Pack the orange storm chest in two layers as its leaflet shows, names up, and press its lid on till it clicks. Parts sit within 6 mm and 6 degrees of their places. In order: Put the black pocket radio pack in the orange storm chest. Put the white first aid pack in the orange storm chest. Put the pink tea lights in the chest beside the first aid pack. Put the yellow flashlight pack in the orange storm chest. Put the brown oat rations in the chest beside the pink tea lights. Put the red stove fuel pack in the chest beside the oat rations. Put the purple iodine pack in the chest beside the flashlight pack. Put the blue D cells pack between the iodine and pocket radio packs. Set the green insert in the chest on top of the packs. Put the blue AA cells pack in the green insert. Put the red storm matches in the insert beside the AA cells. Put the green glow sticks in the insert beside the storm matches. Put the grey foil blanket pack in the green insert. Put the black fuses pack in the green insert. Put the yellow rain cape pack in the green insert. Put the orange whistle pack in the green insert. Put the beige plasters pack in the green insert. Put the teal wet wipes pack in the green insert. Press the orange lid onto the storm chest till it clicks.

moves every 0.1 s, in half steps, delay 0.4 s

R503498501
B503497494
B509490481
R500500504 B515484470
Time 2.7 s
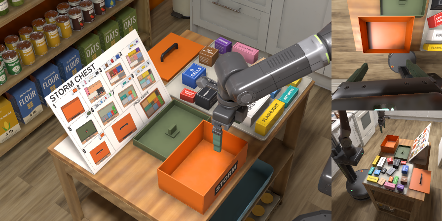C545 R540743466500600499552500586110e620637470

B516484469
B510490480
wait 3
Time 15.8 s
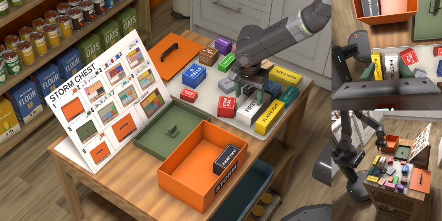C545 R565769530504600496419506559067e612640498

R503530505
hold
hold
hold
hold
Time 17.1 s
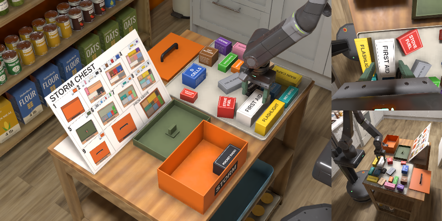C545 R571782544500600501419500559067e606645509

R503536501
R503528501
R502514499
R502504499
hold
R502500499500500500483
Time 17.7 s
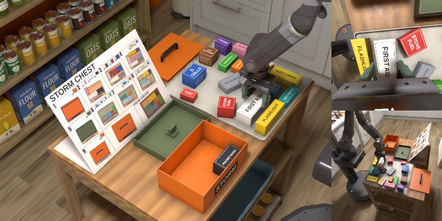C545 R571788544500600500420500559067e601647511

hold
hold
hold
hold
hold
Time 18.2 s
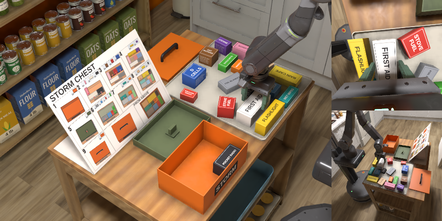C545 R571790544500600500420500559067e600649512

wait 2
R502472499
R502440499
R502412499
R497398492
R485402471499500498500
R473416446497500495500
R458442424496500493500
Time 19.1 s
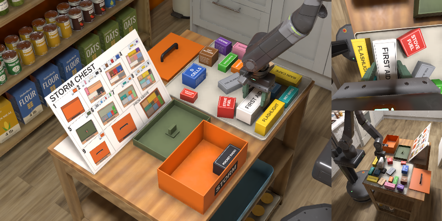C545 R571784544500600500420500559058e604645510

R451464413496500493500
R448482405496500493500
R447490403494500494500
R447498403494500494500
R447500403494500494500
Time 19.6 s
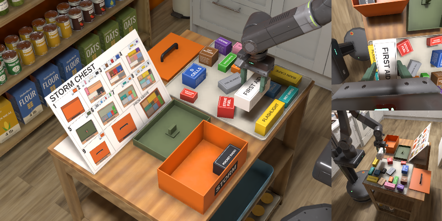C545 R566761534502600498420503559058e619638498

R446500402494500494500
R446500402494500494500
R446500402494500494500
R447500403494500494500
R447500403494500494500
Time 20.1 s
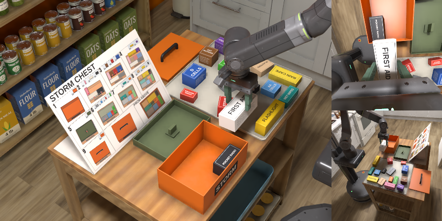C545 R552759509508599494420510559058e613639490

R447500403494500494500
R448500405494500494500
R451502410494500494500
R462508429495500496500
R476512454496502498500
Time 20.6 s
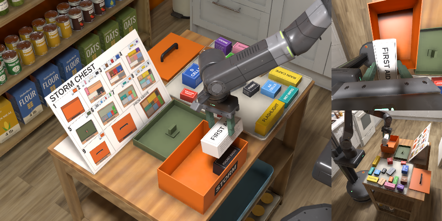C545 R537759483514598490421518558058e602644481

R488508479
hold
hold
R503498501
hold
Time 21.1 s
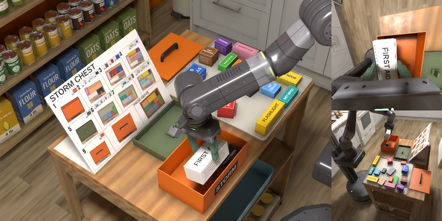C545 R525760462519597486422523558058e592651472

hold
R504520499499498498500
R504544499
R503564501
R503570501
R503566501
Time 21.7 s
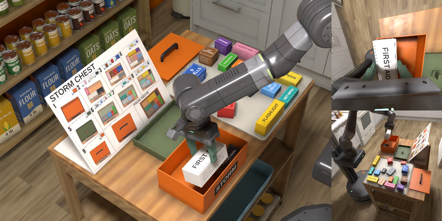C545 R525761461519597485422524558058e591651472

R503554501
R503546501
R504542499
R506532498
R506524498500500500510
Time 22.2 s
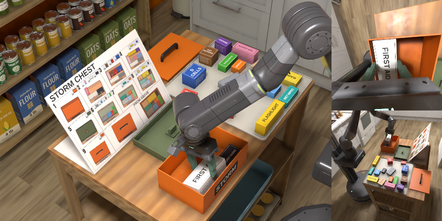C545 R525778461520597485422525557058e583658470

R504512499500500500503
hold
hold
hold
hold
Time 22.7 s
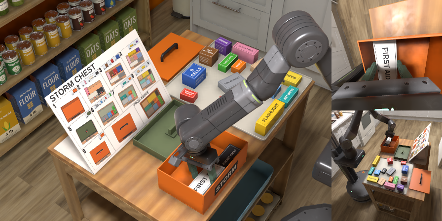C545 R525788461520597485422525557060e578663469

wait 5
R503498501
hold
hold
R503498501500500500487
hold
R504498499
R508498497
R509498496
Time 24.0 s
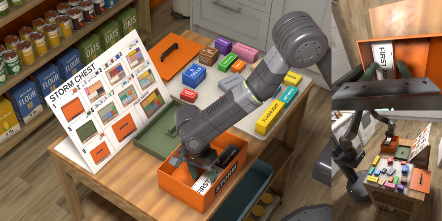C545 R526788461520597485422525557061e578663469

R509498496
hold
hold
hold
R503472501
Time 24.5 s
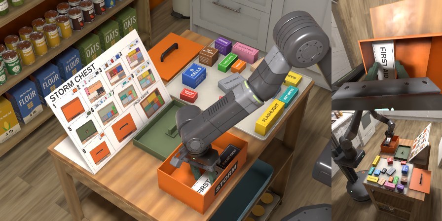C545 R527788460520597485422525557048e578662468

R503444501
R501422502
R502418506
R505432525501506502500
R512454547501514502500
R522474575501522502500
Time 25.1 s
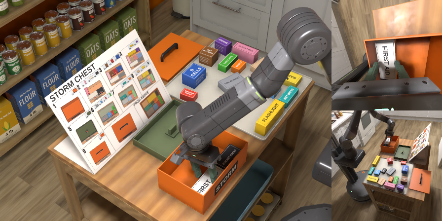C545 R527782460520597485422525557048e582659469

R528486595502526503500
R531494602505528504500
R531498602505530504500
R531500602504530502500
R530500605504528502500
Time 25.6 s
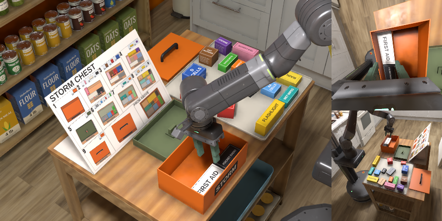C545 R529768469517597484427523565048e591651476

R530498605504528502500
R533498606506530501500
R532498604507530503500
R532500604507528503500
R532500604506528501500
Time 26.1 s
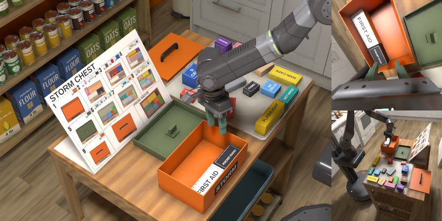C545 R536767497510598483447519582048e597647488

R532498604506530501500
R532498604506530501500
R532498604506528501500
R532500604506528501500
R532500604504530499500
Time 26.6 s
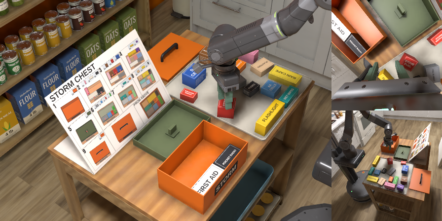C545 R544767525504599486471515594048e601645500

R532498604506530498500
R532498604507528500500
R531498602507528500500
R532498604504530499500
R532500604504530499500
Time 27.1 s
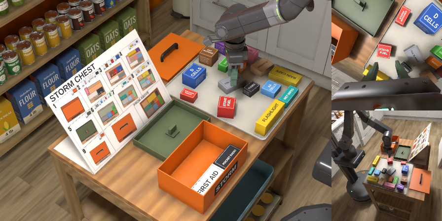C545 R552767553500599489498511599048e604647513

R532500604506530498500
R532500601506528498500
R531502602506528498500
R532510601506530498500
R531520600505528497500
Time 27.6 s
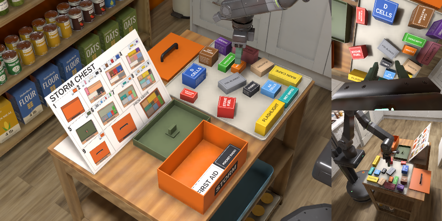C545 R561767582498600493525507597048e605651527

R529538589505526497500
R524554575504522499500
R514556546503514501500
R506546520
R501524502
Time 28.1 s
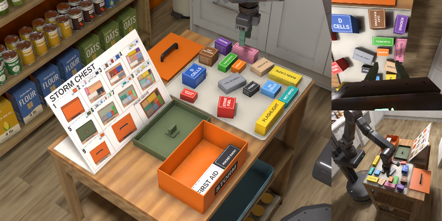C545 R569770609499600498550502587048e605659542

R501506497502500499500
hold
hold
hold
hold
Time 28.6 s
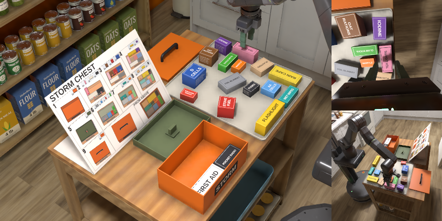C545 R572782621500600499559501581048e603669552

hold
R501498494
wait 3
R498516501
R497534502
R498538501
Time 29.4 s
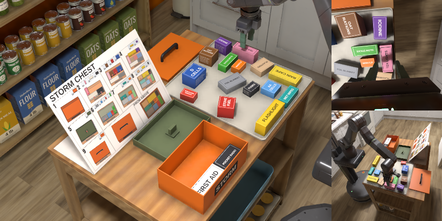C545 R572782620500600500559500581048e603668552

R502528499
R502516496
R501504497
hold
R500498500501500502483
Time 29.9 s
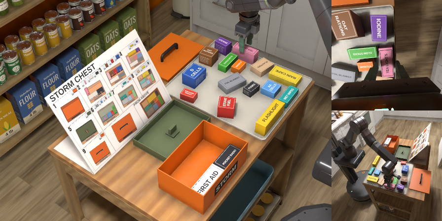C545 R572788621500600500559500581048e601672554

hold
R501498497
hold
hold
hold
hold
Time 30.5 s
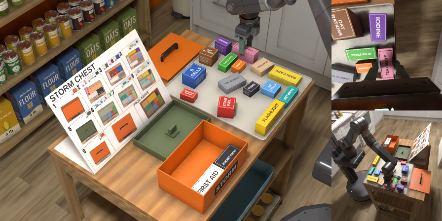C545 R572790621500600500559500581047e601673555

hold
R501470497
R501440497
R499410496
R498398487
R487402463
R476418436498500501500
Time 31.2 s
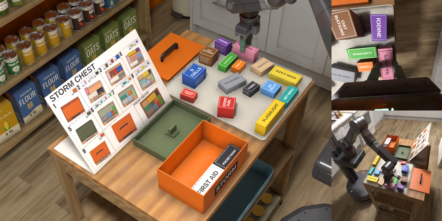C545 R572786621500600500559500581037e601672554

R466444414497500502500
R461464403495500503500
R457482397495500503500
R457492394495500503500
R457498394
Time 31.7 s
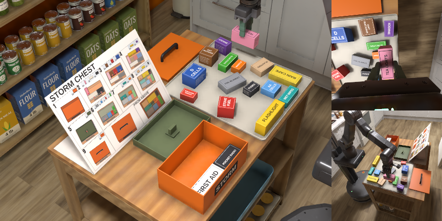C545 R568763612499600500559501581037e606659542

R458498395495500503500
R458498395
R458498395495500503500
R459498393495500503500
R458498395495500503500
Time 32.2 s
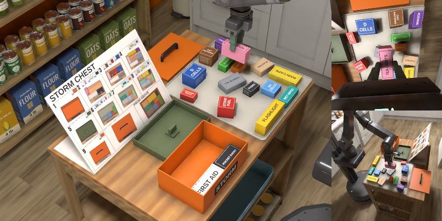C545 R556760584497600496559505581037e606650526

R458498395495500503500
R458498395495500503500
R458498395495500503500
R458498395495500503500
R459498397495500503500
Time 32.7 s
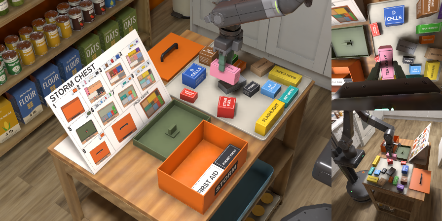C545 R545760556494600493559510580037e605646513

R459498397496500505500
R458498395496500505500
R458496395495500503500
R459496397495500503500
R459498397495498503500
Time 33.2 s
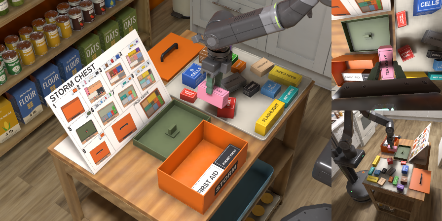C545 R533760529492599489559514580037e603644501

R458498395495498503500
R458498395495500503500
R459498397496500505500
R459496397496500505500
R461498399495500503500
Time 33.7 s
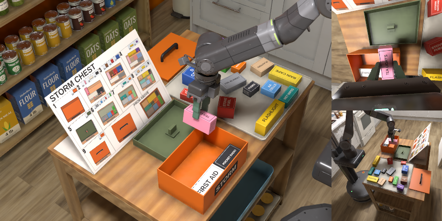C545 R522760500489598486558518579037e600645490

R461500403495500503500
R471504425
R482510452497500502500
R493506478
hold
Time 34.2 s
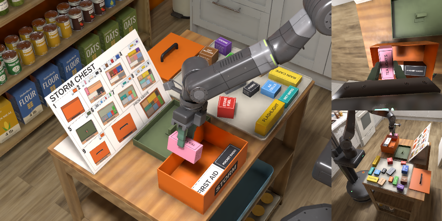C545 R510760473486598482558522579037e595648479

R503496501
R503498501
hold
hold
R504498502
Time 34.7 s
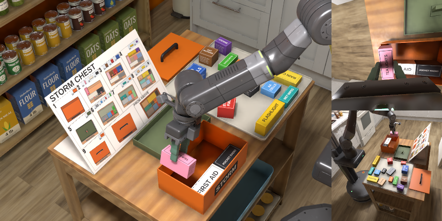C545 R506762463485597481557524578037e591651474

R503498505
hold
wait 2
R504520499
R503544498499500498500
R502562499
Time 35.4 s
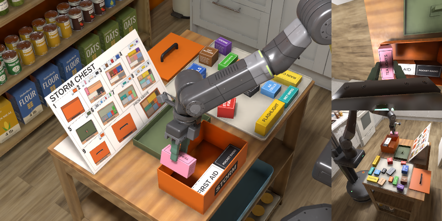C545 R506762464485597481557524578037e591651474

R503568501
R503562501
R503552501
R503544501
R502540499
R501532497
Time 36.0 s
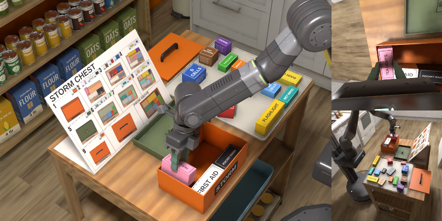C545 R506774464487597480558524578037e585656473

R501524497500498500510
R502512499500498500504
hold
R502498499
hold
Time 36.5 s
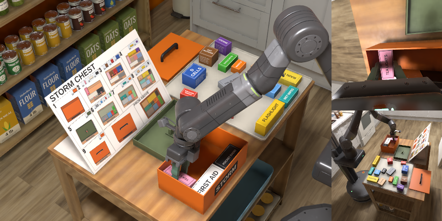C545 R506787463486597480558524578037e578662472

hold
hold
hold
hold
R503496501501500502486
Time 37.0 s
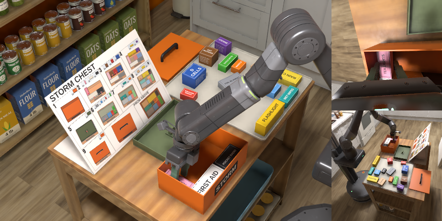C545 R506789463487597480557524579041e577663471

hold
R503496498
R501498497
R498498494
R497498492
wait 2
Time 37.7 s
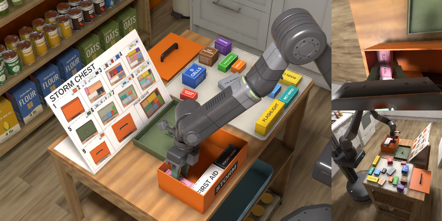C545 R506788463486597481557524579028e578663471

hold
R503470501
R504438502498500501520
R505416504
R510418508
R526436521503488498500
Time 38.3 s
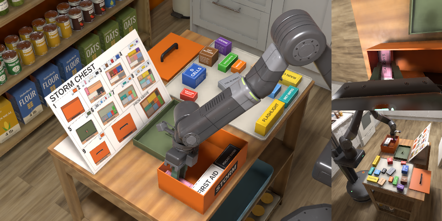C545 R505788462486597481557524579027e577663470

R545458537505476497500
R561476551505468497500
R569488559505464497500
R573496562505462497500
R572500560505460497500
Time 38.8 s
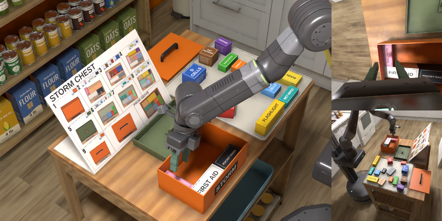C545 R507770464487597481554524581047e588654474

R572500560506460498500
R570498561506462498500
R571498563507462500500
R571500563509462499500
R572500560507460500500
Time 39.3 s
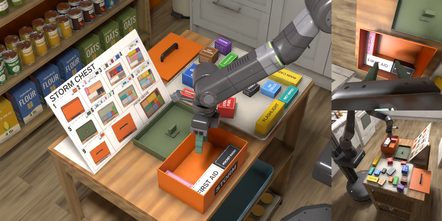C545 R525767479495598482525519595047e596647481

R569500559507460500500
R570498561507462500500
R569500562507462500500
R570500561506462501500
R570500561507462503500
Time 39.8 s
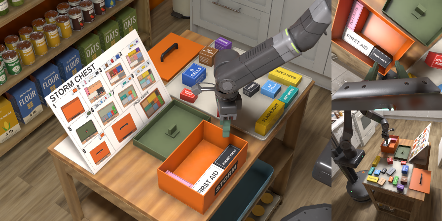C545 R543767495501599487489513599047e606642487

R567502561507462503500
R567504561507460503500
R567510561507460503500
R567518561507462503500
R564536558505464504500
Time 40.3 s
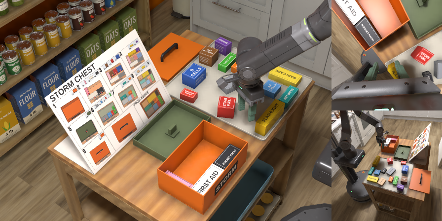C545 R562768511502600493455507589047e616638492

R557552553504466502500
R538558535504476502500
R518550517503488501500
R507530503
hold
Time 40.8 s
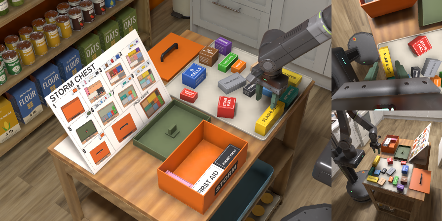C545 R579772527500600498427501568047e621637497

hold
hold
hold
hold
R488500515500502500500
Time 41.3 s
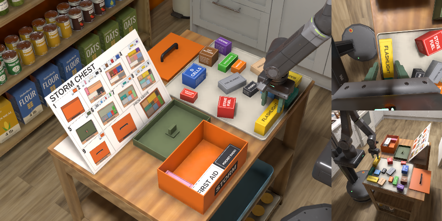C545 R584782532500600500419500559047e613640503

R474498530500504500500
R461500543500506500500
R455500547500506500500
R462500540500504500500
R473498528501502502500
